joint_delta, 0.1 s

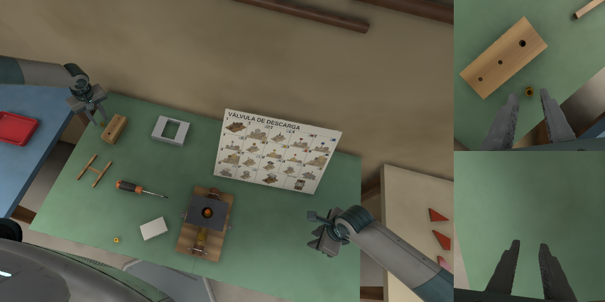R joints 85 72 -121 119 69 -60 -30, 427 -433 148, 0 -1 -100, 99 -12 0, 31. L joints 75 54 -119 75 91 -47 -95, 580 498 44, 0 0 -100, -88 47 0, 34. Torso joints 923. Base. Camera 165 -131 1037, 45 8 -89, 36 -93 10

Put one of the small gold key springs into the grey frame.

L493496501492502504497500 B500500500
